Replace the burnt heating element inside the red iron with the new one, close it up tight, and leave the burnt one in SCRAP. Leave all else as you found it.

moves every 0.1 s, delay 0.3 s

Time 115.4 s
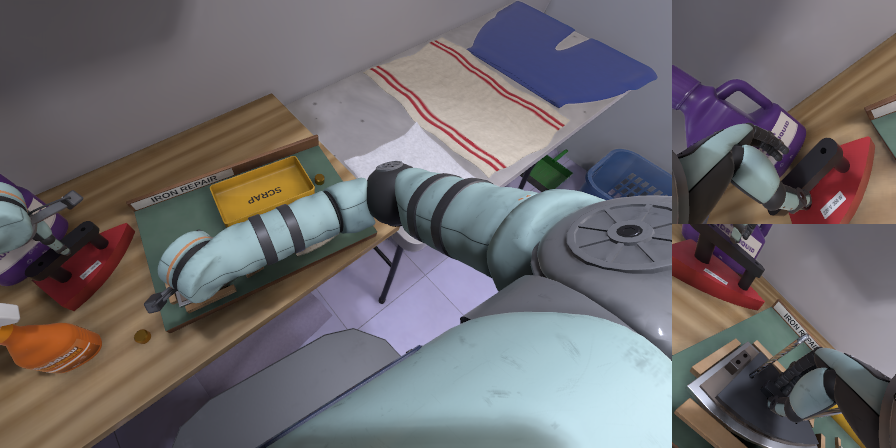C559 R445642313500600500456500590008t513528604i518548606m503549605e525595320 L382627316500600500584500446051t513492605i517429606m503429605e378570233

R502461499
R502452500
R501449500
R501448499e489483507
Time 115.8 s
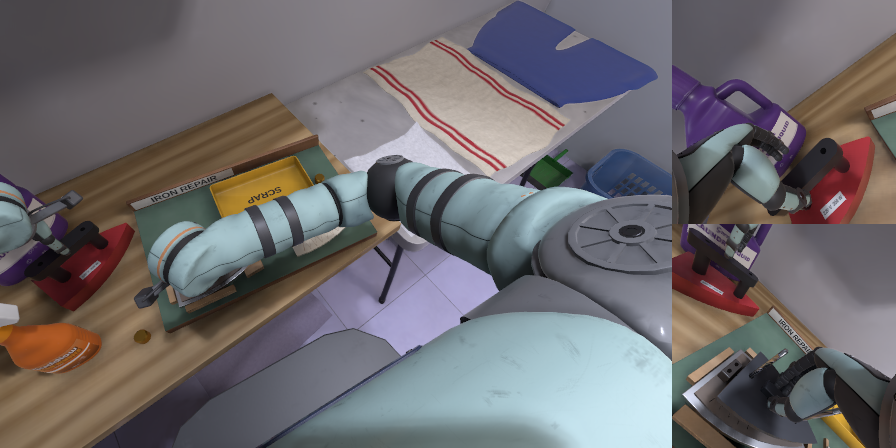C559 R445634313499600500456500590008t513528604i518548606m503549605e525593322 L382627316500600500584500446051t513492605i517429606m503429605e378570233

R503450500e490480509 L503498499501500500500
R515459507e504480515 L510499496502503498500
R529472514e521475524 L518499493504506496500
R541487519e538483523 L527499490506510494500
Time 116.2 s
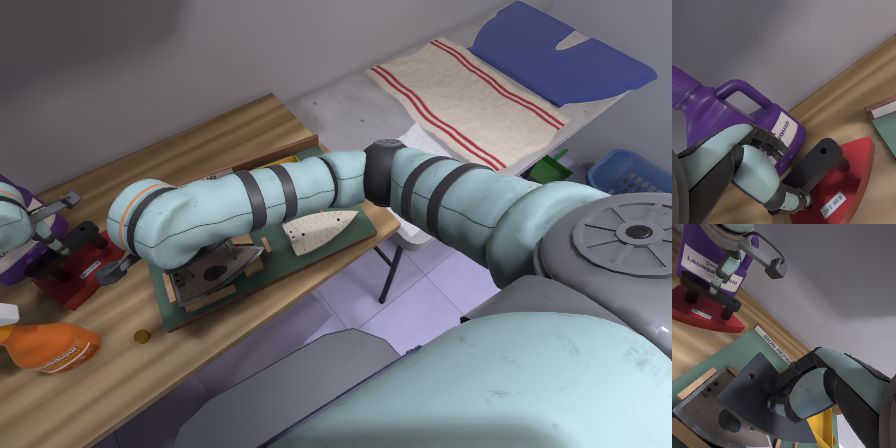C559 R445612313499600500456500590008t513528604i518548606m503549605e522588324 L382627316500600500584500446051t513492605i517429606m503429605e378570233

R547499522e549498515 L534500488507513492500
R549504523 L536501487508513491500
R550505523 L536501486508514491500
R549504523 L535501486508514491500
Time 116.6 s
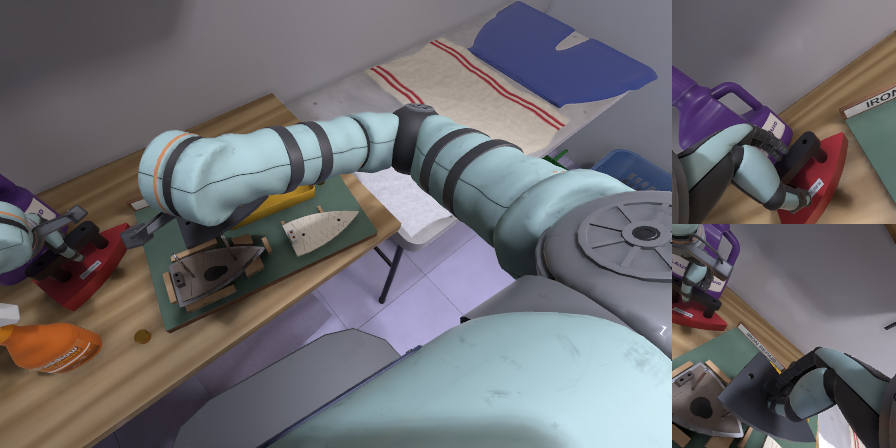C559 R461604321499600500456499590008t513528604i518548606m503549605e536580333 L393628312510599508576498435051t513492605i517429606m503429605e376571226

R548505523e559505492 L535502487508514491500e499504483
R548504523e559506485 L536503487508513490500e500505485
R549504523e558499483 L537503488508513491500
R548506522 L539507494507511492500
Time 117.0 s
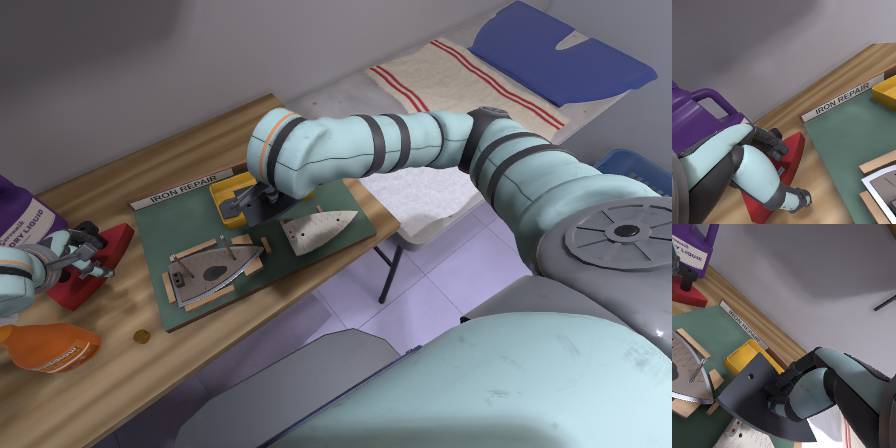C559 R480606330499600500456500590008t513528604i518548606m503549605e555582334 L407629308523596515562497422051t513492605i517429606m503429605e375573219

R547509522 L538512500505509494500
R543517520 L529512504503505497500
R537526518500499499500 L518509505
R526534512 L509505503500500499500
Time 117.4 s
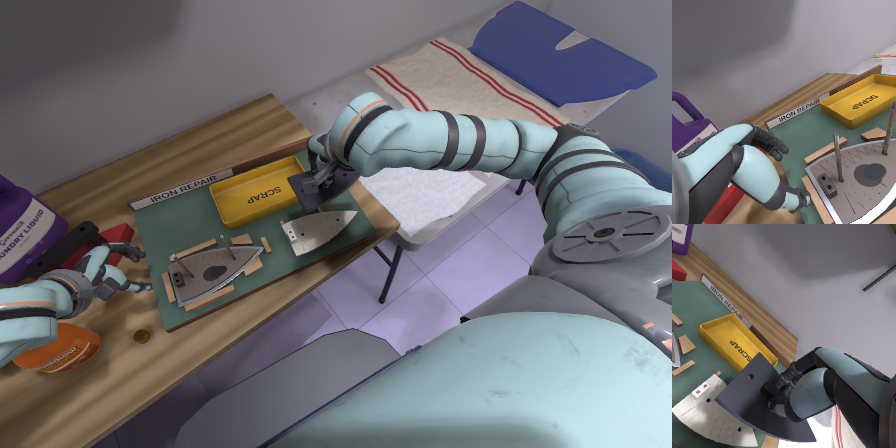C559 R500610340499600500456500590008t513528604i518548606m503549605e581582327 L424631305538590520547500412051t513492605i517429606m503429605e376577214

R516537507501499500500
R508530502501499500500
R502520499500499500500
R499508498
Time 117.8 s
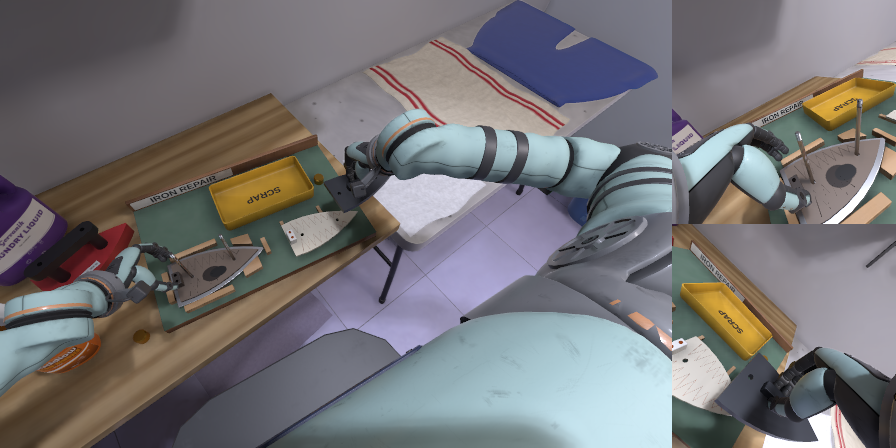C559 R514623347500600500454500589008t512528604i518548606m503550605e598579316 L431635306540589520544500410051t513492605i517429606m503429605e379585217

R500500498t503513496i499489496m500496499
hold
hold
hold
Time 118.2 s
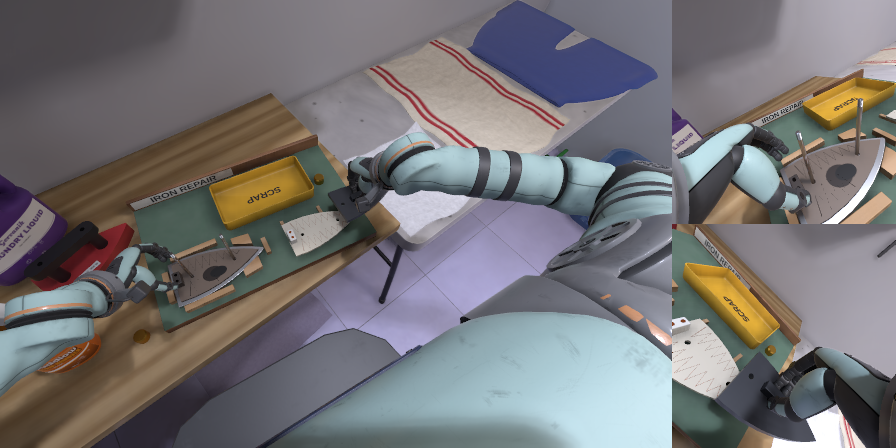C559 R516632348500600500453500588008t512528604i518548606m503550605e600583312 L431635306541589520544500410051t513492605i517429606m503429605e380585217

R499497499
L499498499
hold
hold
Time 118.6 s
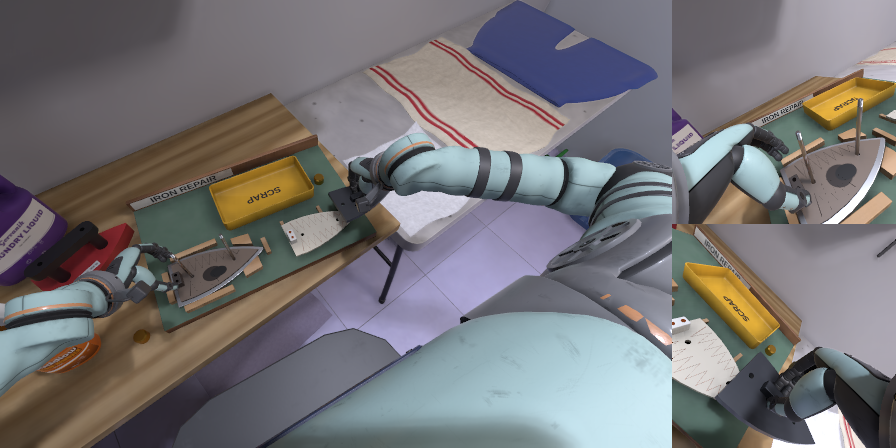C559 R516632348500600500453500588008t513528604i518548606m503549605e600583311 L431635306541589520544500410051t513492605i517429606m503429605e380585217

L500499498
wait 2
L500505498t500494500i500504500m500505500
L500512497
L500514497500499500500t500494500i500504500m500505500
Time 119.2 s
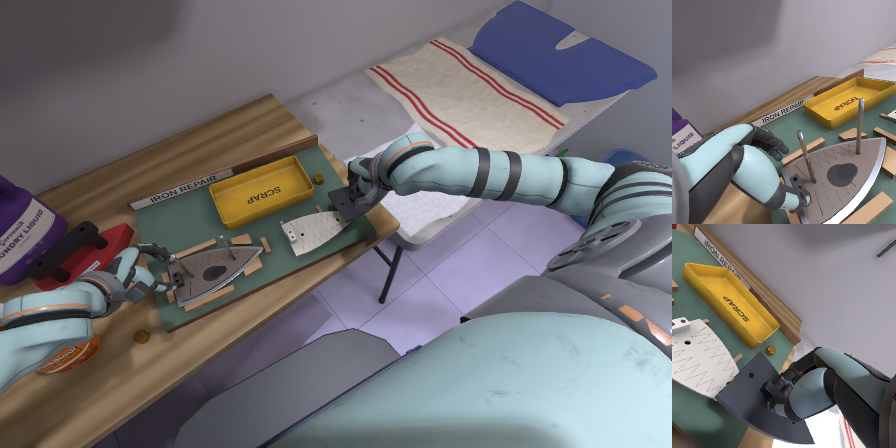C559 R516632348500600500453500588008t513528604i518548606m503549605e600583311 L430635306541589520544500410051t513492605i517429606m503429605e379584217

L501513498t500496500i500505500m500505500
L501511498t500496500i500505500m500505500
L500507499t500496500i500505500m500505500
Lt500496500i500506500m500505500
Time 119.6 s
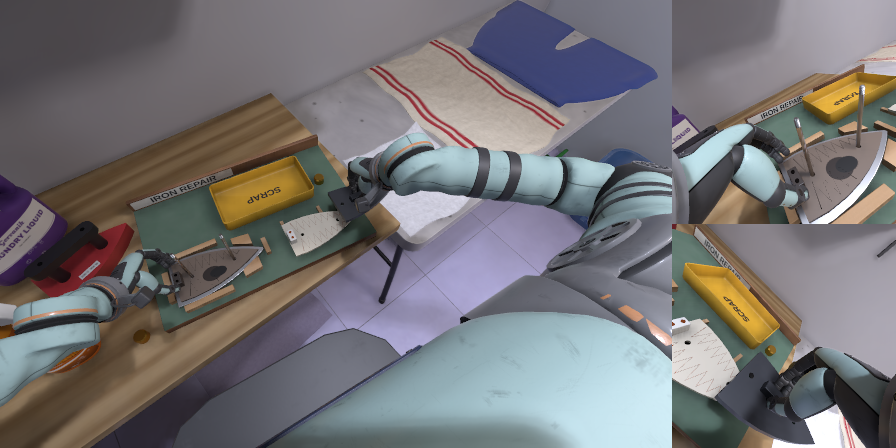C559 R516632348500600500453500588008t513528604i518548606m503549605e600583312 L430640306540589520545500411041t513487605i517432606m503434605e381587216

Lt500496500i500506500m500505500
Lt499496500i500506500m500505500
Lt499495500i500506500m500505500
Lt499500500i501506500m500505500
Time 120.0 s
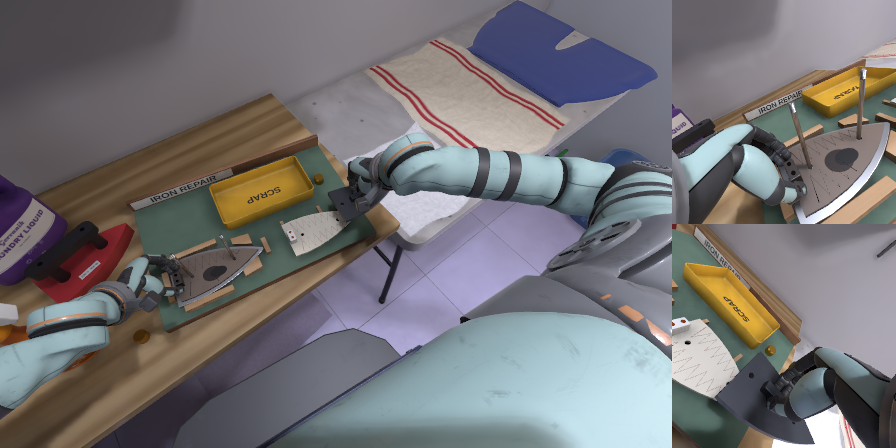C559 R516632348500600500453500588008t513528604i518548606m503549605e600583312 L430643306540589521545500411031t513483605i517439606m503440605e382589215

Lt500501500i500502500m500505500
Lt500493499i500504499m500501500
Rt501513496 Lt501483496i499509497m500502499
Lt502475492i499514495m501505497
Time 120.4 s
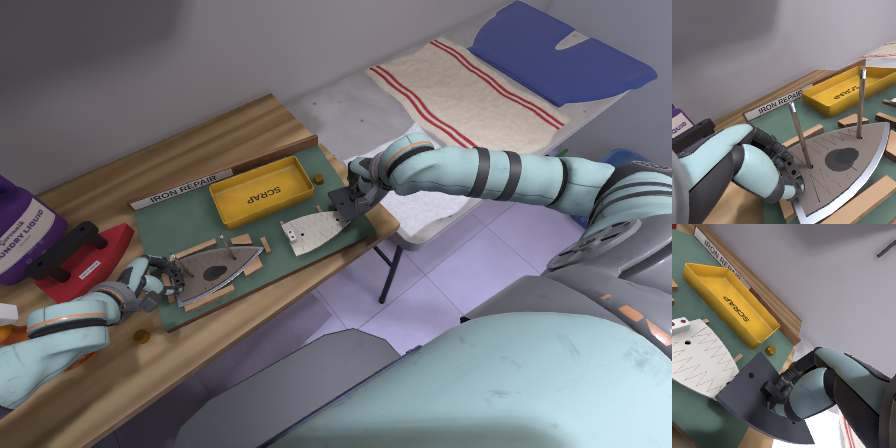C559 R516632348500600500453500588008t513528604i518548606m503549605e600583312 L430643306540589521545500411023t513481605i518445606m503446605e382589215

Lt502475491i500515494m501506497
Li500517494m500508497
L500498499501500499500
L500493498502500497500t502477492
L500487498503500495500
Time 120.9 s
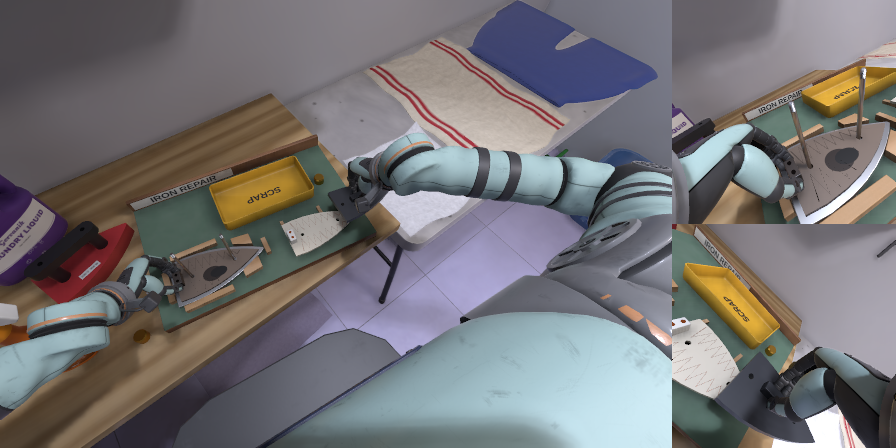C559 R516632348500600500453500588008t513527604i518548606m503549605e600583312 L430644306540589520545500411020t513478604i517445606m504446605e382589215

L500485498503500495500
L500486499503501495500e494490498
L500491499
hold
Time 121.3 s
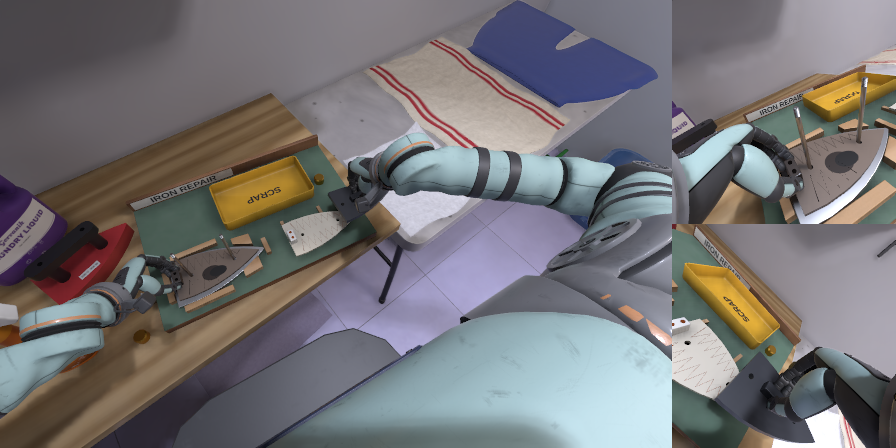C559 R516632348500600500453500588008t513527604i518548606m503549605e600583311 L430641305544587523546500411019t513478604i518445606m503447605e382589213

L501498499
hold
L501497499
L501494499
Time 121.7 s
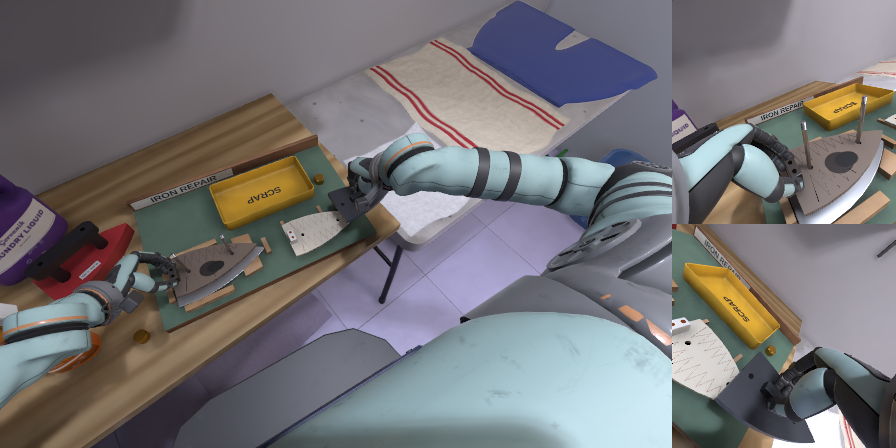C559 R516632348500600500453500588008t513527604i518548606m503549605e600583311 L430638306547585525545501411019t513478604i518445606m503447605e380586213

L501490499
L501484499
L500477499
L500467498
L500459498
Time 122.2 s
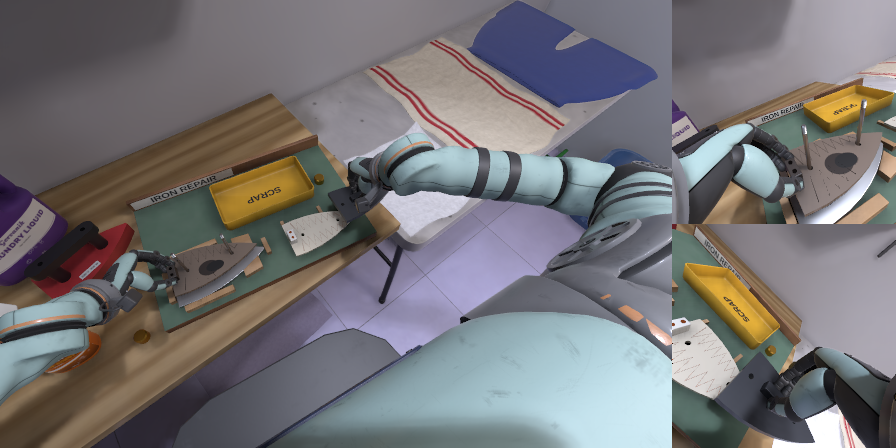C559 R516632348500600500453500588008t513527604i518548606m503549605e600583311 L431636306547585525545501411019t513478604i518445606m502447605e380585213

L500455499
L501456501
L505462510e494477518
L510471522500501499500
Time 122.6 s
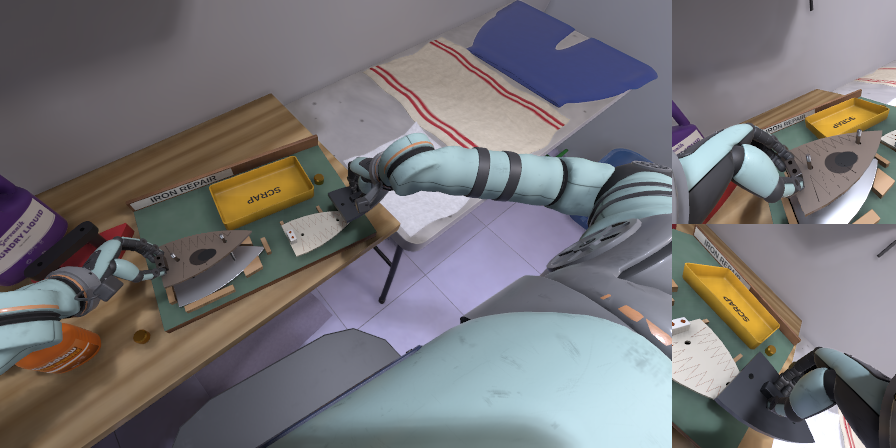C559 R516632348500600500453500588008t513527604i518548606m503549605e600583311 L430623306547585525545501411019t513478604i518445606m503447605e376578214

L514485536500502499500
L518497545500503500500i498518493m501507497
L520503548500503500500
L520504548501503500500
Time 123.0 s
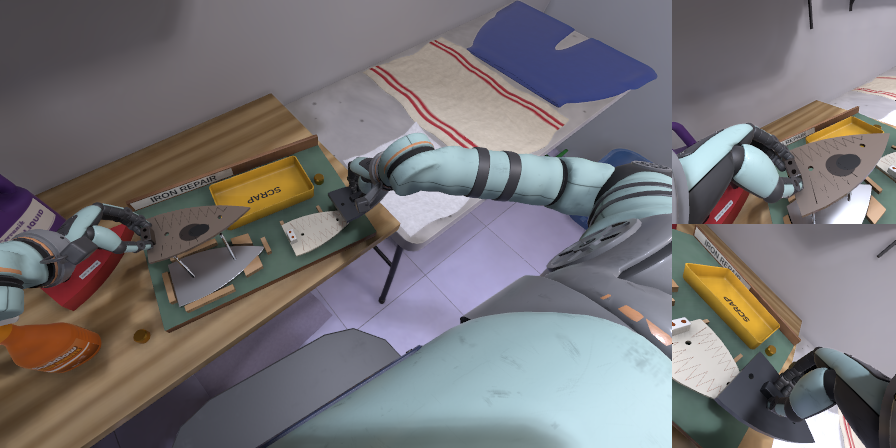C559 R516632348500600500453500588008t513527604i518548606m503549605e600583312 L433607311548584524545500411019t512478604i518446606m503446605e374569222

L520505547501503500500
L519508546501502500500
L516520540501502500500
L513533531
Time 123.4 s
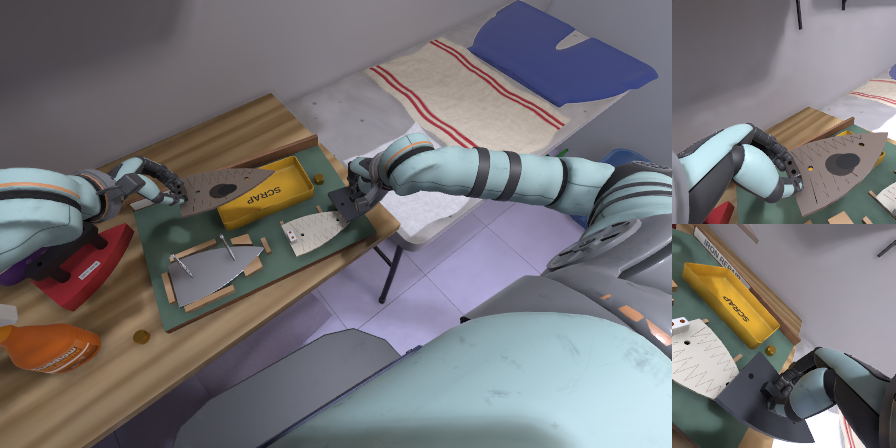C559 R516632348500600500453500588008t513527604i518548606m503549605e600583311 L441607331549584521540500408019t512477604i517445606m503446605e382572242

L507541517
L502543505501500500500e516521502
Ri499488496 L500535499e511516499
L499522498e507512499
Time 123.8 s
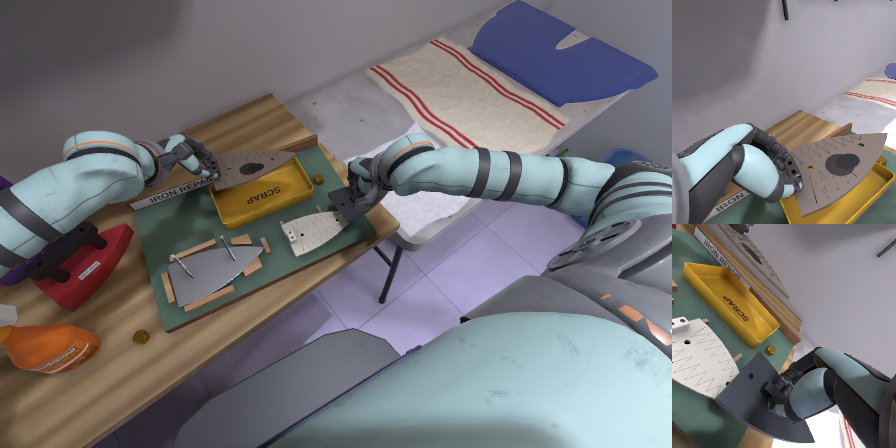C559 R516632348500600500453500588008t513527604i518548606m503549605e600583311 L448616350550584519537499407019t512477604i517445606m503446605e394577256

L499510498e504507499
Le502502500
L500499499501500500500
L500499498
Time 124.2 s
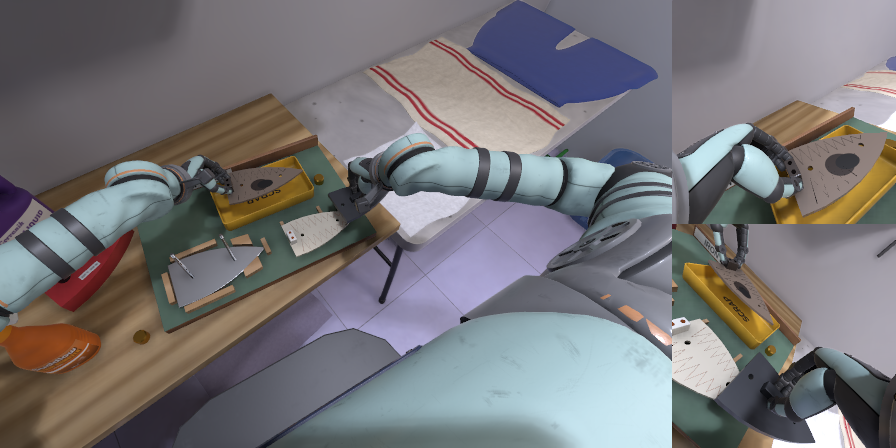C559 R516632348500600500453500588008t513527605i517547606m503549605e600583311 L449632352550584520537500407019t512477604i517445606m503446605e399584257

hold
L499499498
L499505498500499500500
L500513498500498500500
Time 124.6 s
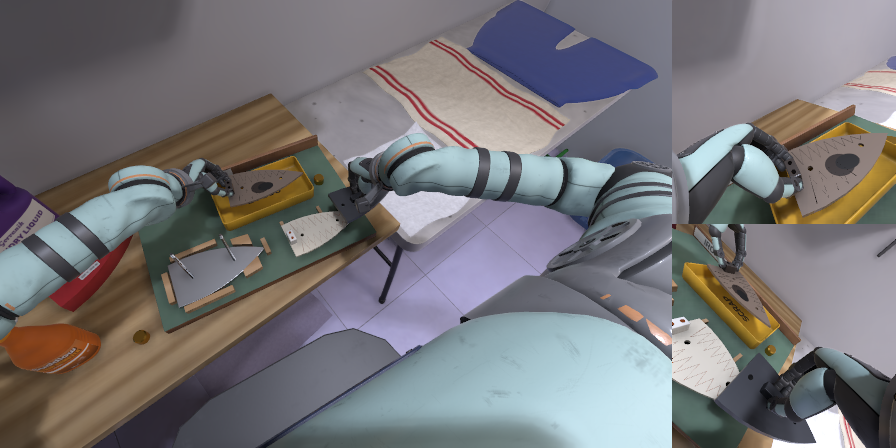C559 R516632348500600500453500588008t512527605i517547606m503549605e600583311 L449633351550584520537500407019t512477604i517445606m503446605e399585256

L499519497500497500500
L499521497500497501500
L499517497500498501500
L499511498
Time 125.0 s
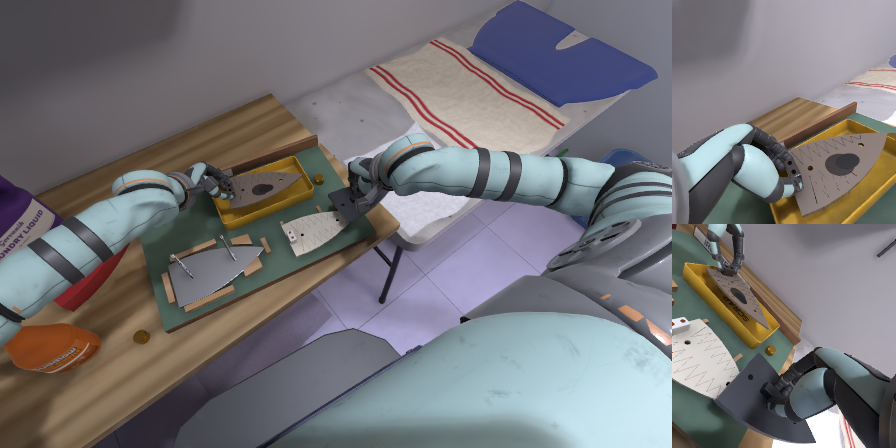C559 R516632348500600500453500588008t512527605i517547606m503549605e600583311 L449636351549584521538500408019t512477604i517445606m503446605e401587256

L500505498501499500500
hold
hold
hold
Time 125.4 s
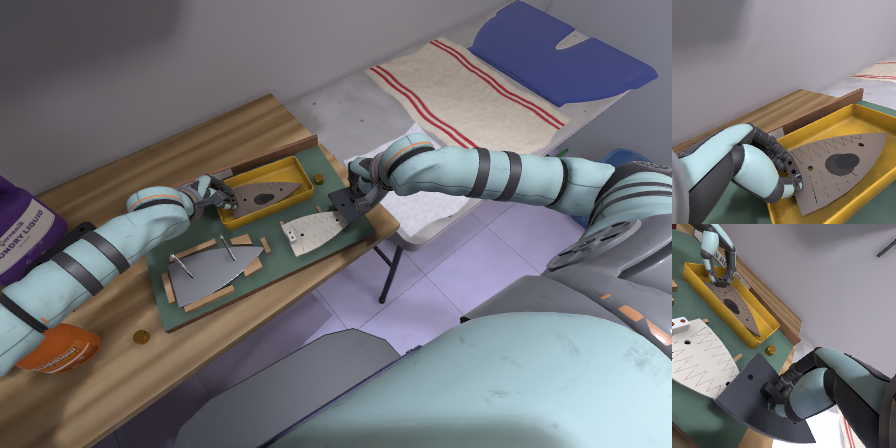C559 R516632348500600500453500588008t512527605i517547606m503549605e600583311 L449644351548585522541500409019t512477604i517445606m503446605e404591255

Lt501488497i500509497m501504499
Lt500499500i500501500m500501500
Lt500501500i500499500m500499500
Ri500489495m500498499 Lt500501500i500498500m500498500
Lt500502500i500498500m500497500
Lt500502500i500498500m500497500
Lt500504499i500496499m500494500
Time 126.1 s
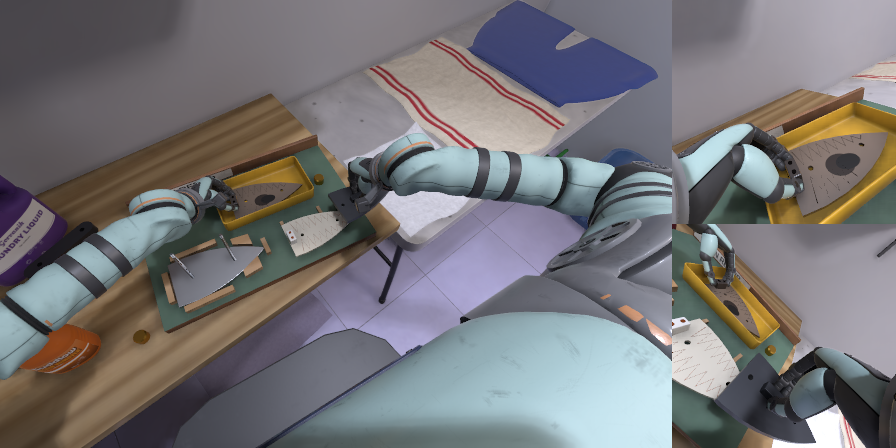C559 R516632348500600500453500588008t512527605i517547606m503549605e600583311 L449645351548585523542501409022t512479605i517444606m503446605e404592255

Lt500502499
Lt500501500i501498500m500497501
hold
hold
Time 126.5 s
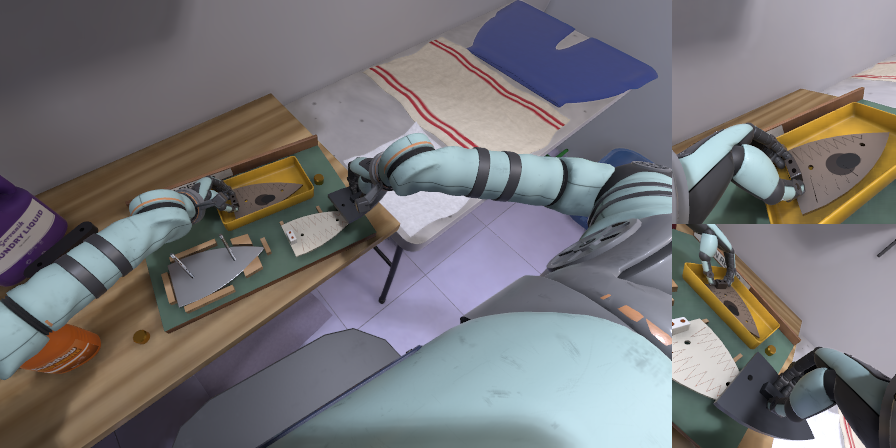C559 R516632348500600500453500588009t512527605i518547605m503549605e600583311 L449645351548585523542501409027t512482604i517441606m503442605e404592255

L500497499
L500492499
L499484499
Rt503514496 L499480498
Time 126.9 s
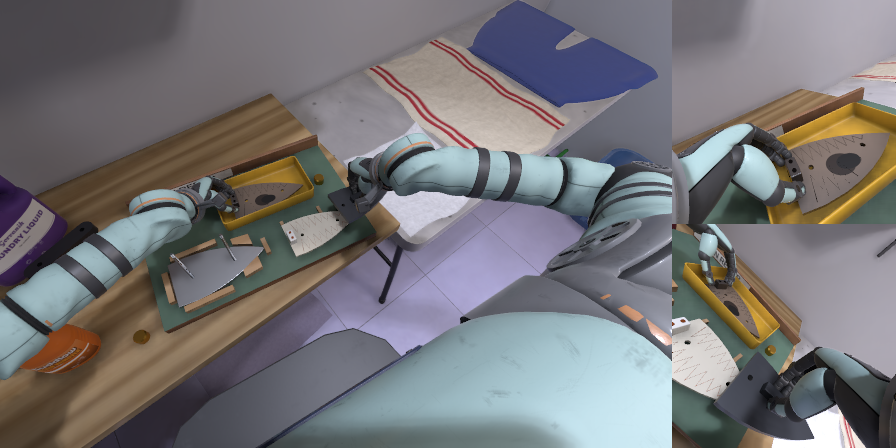C559 R516632348500600500453500588009t512527605i518547605m503549605e600583311 L449645351548585523542501409031t512483604i518439606m503439606e404592255

L500480498e493489504
L500485499e494490504
L500492499e498496502
hold
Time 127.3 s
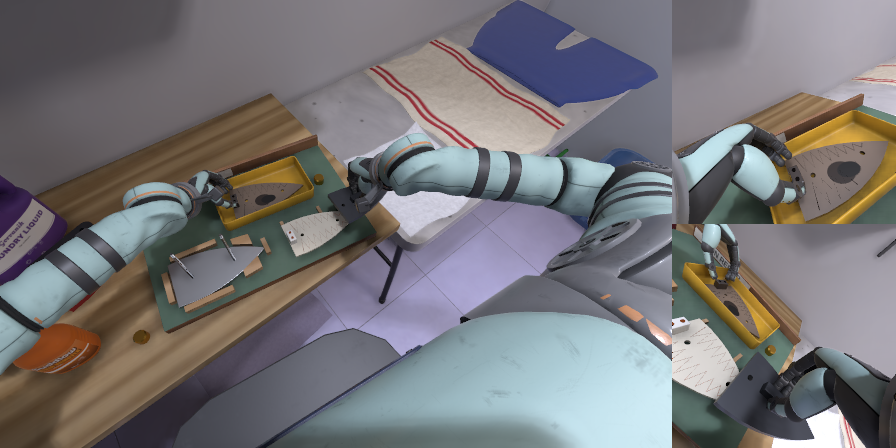C559 R516632348500600500453500588009t512527605i518547605m503549605e600583311 L448639351548585523542501409031t512483604i518439606m503439606e402589255

hold
hold
R496497505 L500490498t500505500i500495500m500495500
R491498513 L500484498t500510500i500490500m500490500
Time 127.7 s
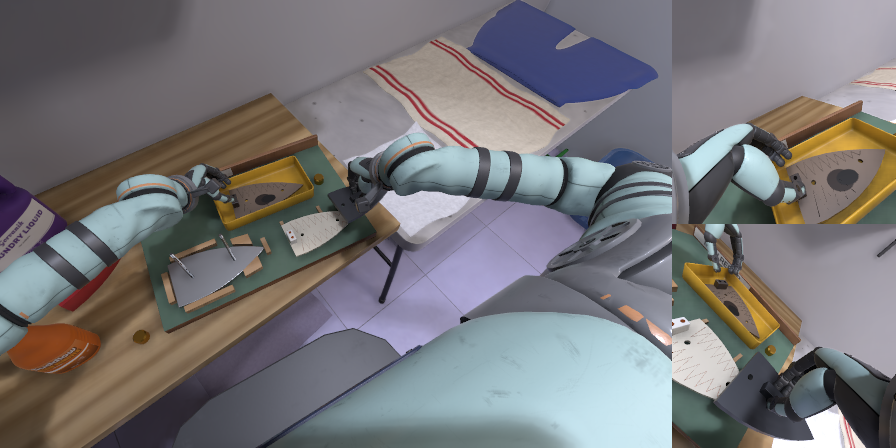C559 R516632348500600500453500588009t513527605i518547606m503549605e600583311 L449636351548585523542501409031t512483604i518439606m503439606e401588255

R484498522 L500488499
R478499530
R475499535
R474499537
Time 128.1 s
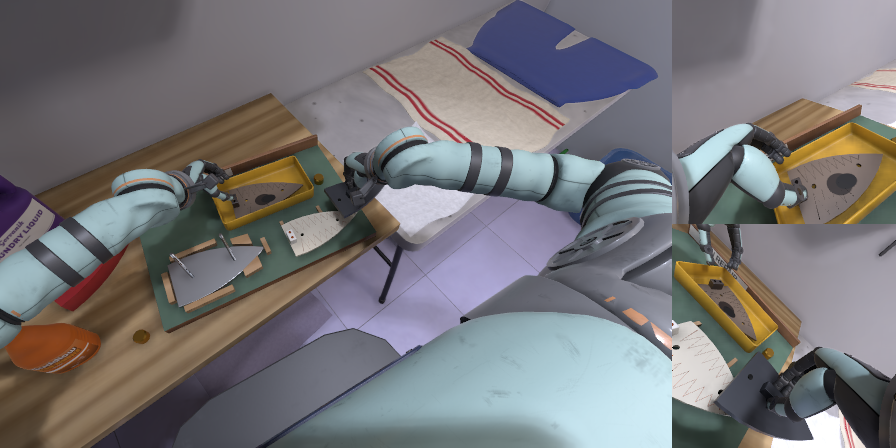C559 R513632352500600500453500588009t513527605i518547605m503549605e598584313 L449632351548585523542501409044t512489605i518433606m503432606e400587256

R475498536
R477498532 L502497498
R483498524 L514490497
R490497515 L527485494
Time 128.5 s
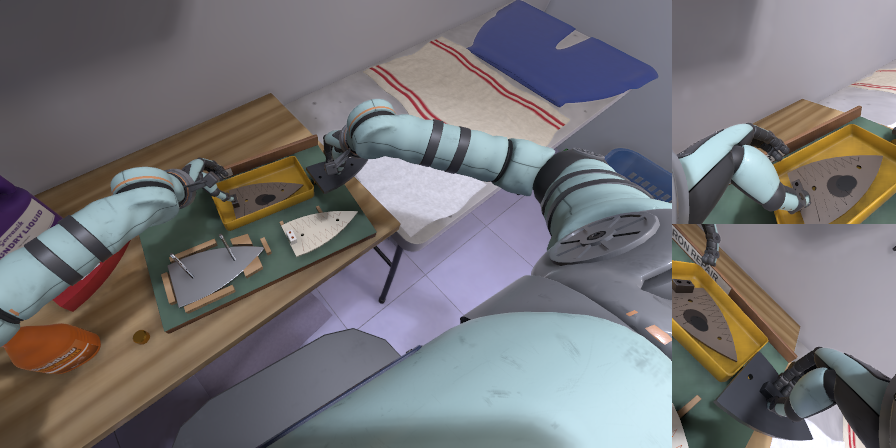C559 R503633368500600499453501588009t513527605i518547605m503549605e585587320 L449632351548585523542501409050t512492604i518429606m503429606e400586255

R496497506 L536491486499500501500
L540501478499499502500
L539507472499498503500e517517498
L536509468498498503500e516517497
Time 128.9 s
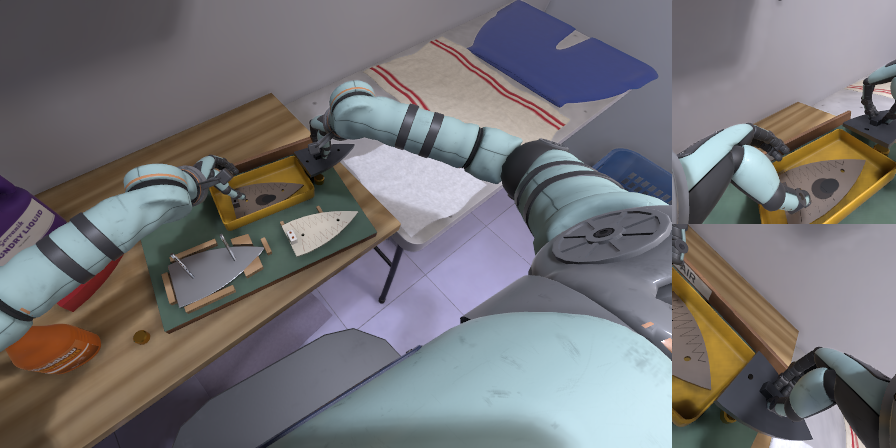C559 R496634378500600499453500588009t513527605i518547606m503549605e576588325 L457629349548585523542501409050t512492604i518429606m503429606e402587256

R499496498 L532508468498498503500e517518495
L529508472498498503500e518517495
L522505479e514512497
L514503486499500501500
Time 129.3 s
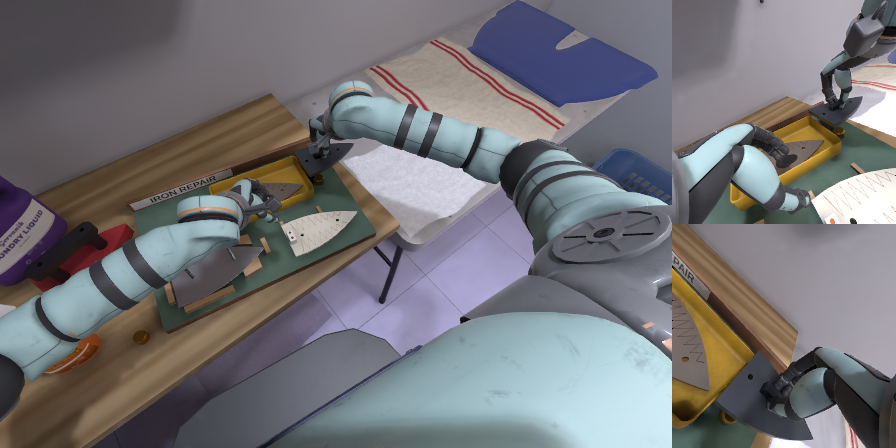C559 R496634378500600500453500588009t513527605i518547605m503549605e575588325 L473632337543588522544501410051t512492604i518429606m503429606e409594256

L506501492
hold
hold
hold
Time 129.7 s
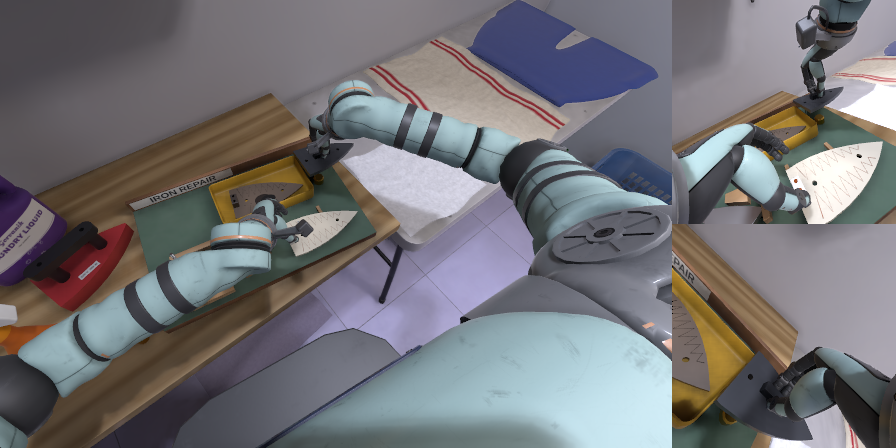C559 R496634378500600500453500588009t513527605i518547606m503549605e574588325 L482635330540589521546500411051t512492604i518429606m503429606e415600254

L500498499
hold
R499497498
Rt504514495
R499496498
hold
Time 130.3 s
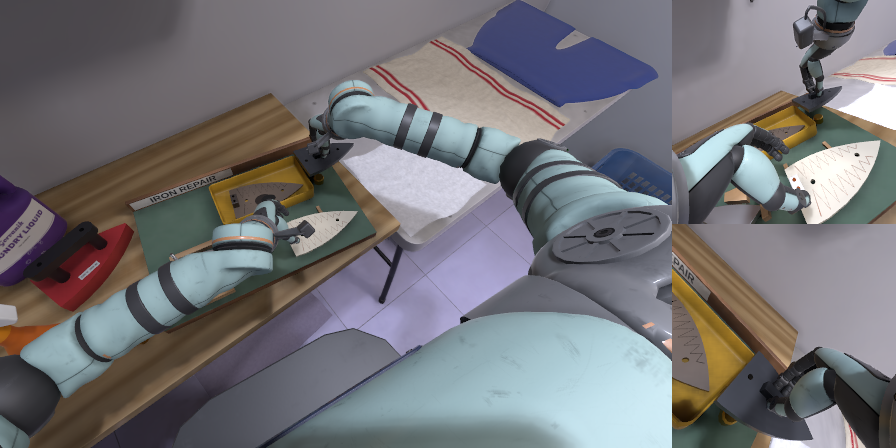C559 R496634378500600500453500588009t513527605i518547605m503549605e575588325 L482635330540589521545500411051t512492604i518429606m503429606e415601254

hold
L499505498t501496500i500501500m500503500
L499512497t501493500i500503500m500505500
L499515497m500505500
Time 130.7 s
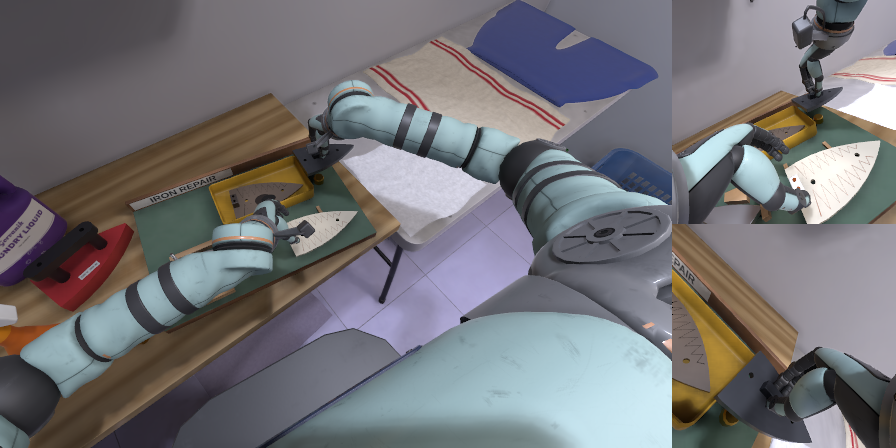C559 R496633378500600500453500588009t514527605i518548606m503549605e574588325 L482635330541589521545500411051t512492604i518429606m503429606e415601254

L500515498t500495500i500504500m500506500
Rt502513496 L500511498t500496500i500505500m500506500
L499506498t500496500i500506500m500506500
Lt500496500i500506500m500506500
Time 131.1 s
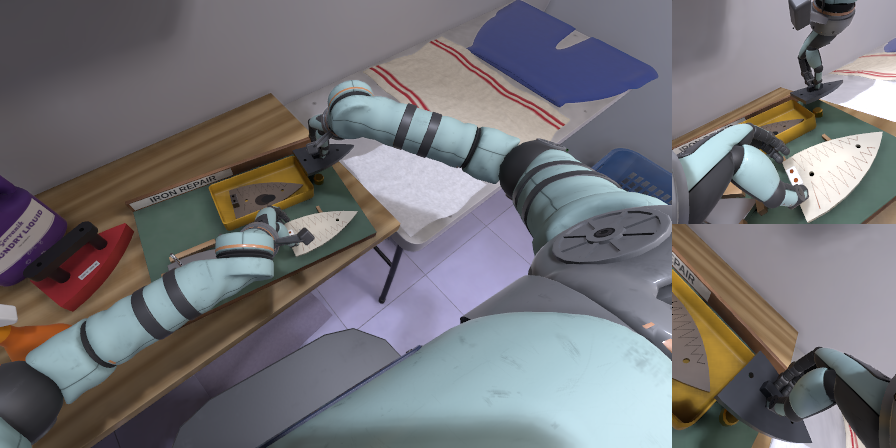C559 R496633378500600500453500588009t514527605i518548606m503549605e574588325 L482641329541589521545500411041t513486604i518432606m503434606e416602252

Lt500496500i500507500m500506500
L500499499t500496500i500507500m500506500
Lt500496500i500507500m500506500
Lt500499500i500507500m500506500
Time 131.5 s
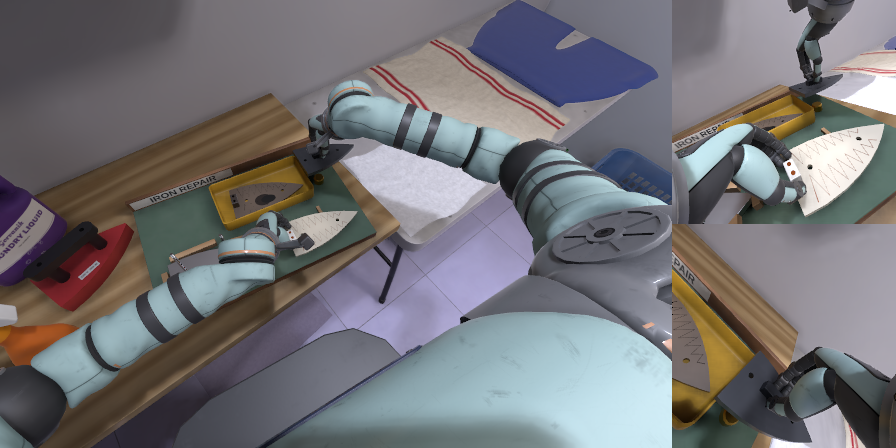C559 R496633378500600500453500588009t514527605i518547606m503549605e574588325 L482644329540589521545500411029t513482605i518439606m503441606e416603251

Li500503499m500502499
Lt500490498i500506498m501503498
Lt501480494i499511496m501505497
Lt502475492i499514495m501507497
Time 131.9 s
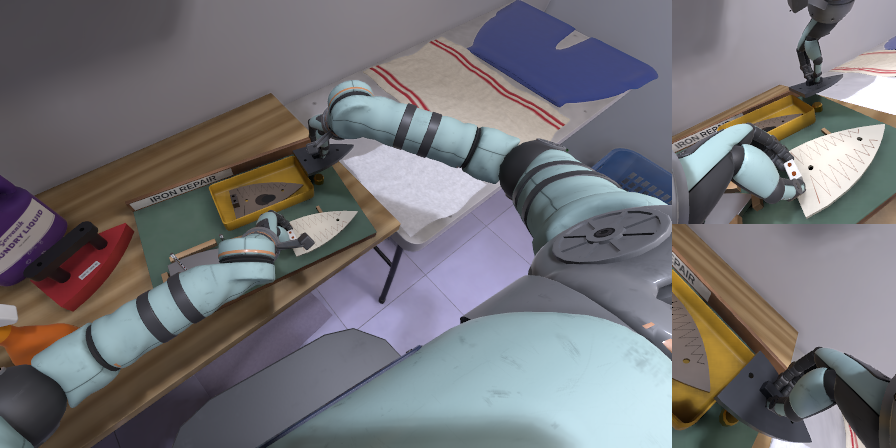C559 R496633378500600500453500588009t514527605i518547606m503549605e575588325 L482644329540589521546500411023t513481605i518446606m503446606e416603252

hold
Li499515494m500508497
L500497498t502477492
L499492498501500497500e496497501
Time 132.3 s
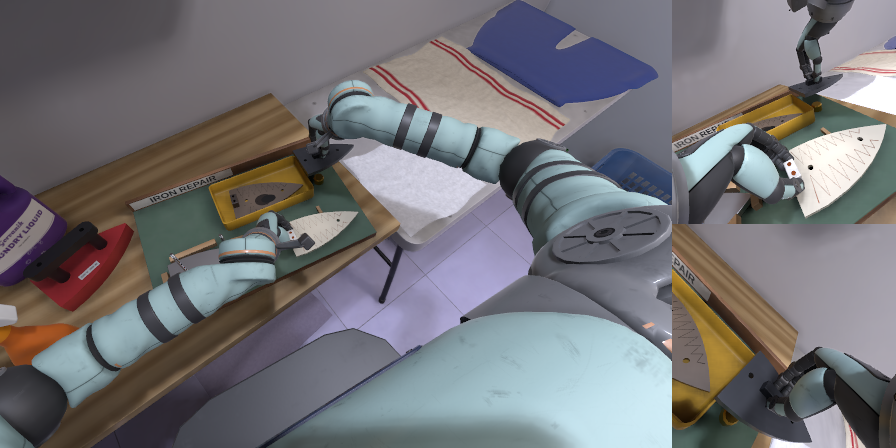C559 R496633378500600500453500588009t514527605i518547606m503549605e574588325 L482644329540589521545500411020t513479604i518446605m504446605e416603252

Rt501513496m501497499 L499487498503500495500e493497499
L499485498503500495500e493498498
L499486498503500495500e494498497
L499490499
hold
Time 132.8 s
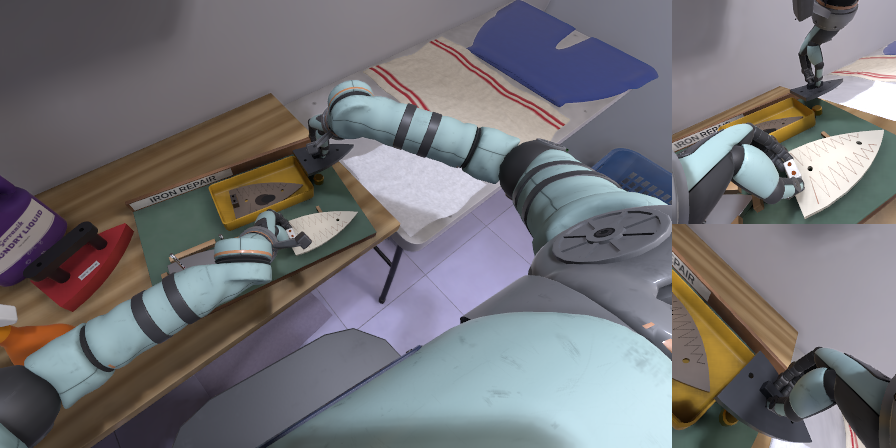C559 R496633378500600500453500588009t513527605i518547606m503549605e574588325 L482641329544587522545500411020t513479604i517446605m503447605e415603251

L500498498500500499500
hold
L499497498
L498490498
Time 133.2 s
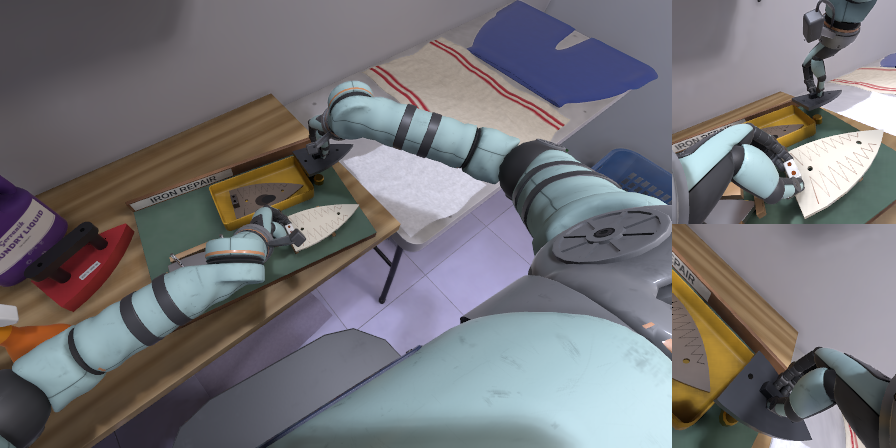C559 R496634378500600500453500588009t513527605i518547605m504549605e574588325 L481638329547585524545500411020t513479604i517446605m503447605e413602250

L497481497
L495468496501499501500
L491458495e489488507
L484455491500500501500e482484505
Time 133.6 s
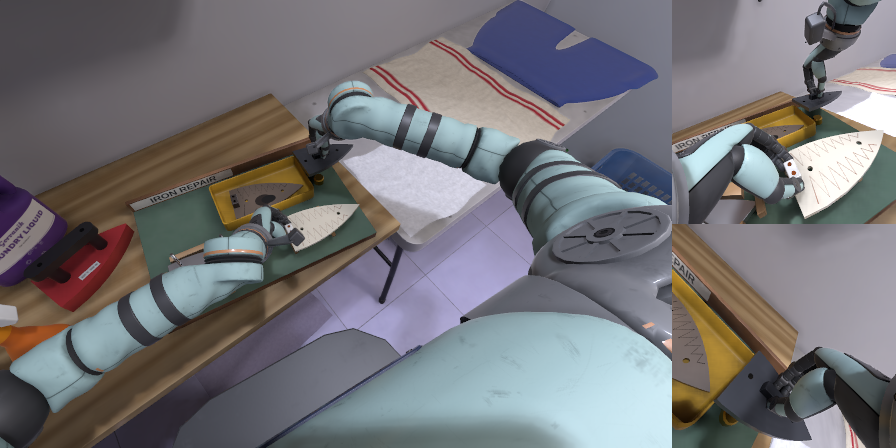C559 R496634378500600500453500588009t513527605i518547605m504549605e574588325 L481636329548584524545500411020t513479604i517446605m503447605e413602250

L476458487500501501500e477484498
L466468482501500501500e471485487
L459480479
L454491477500500500500
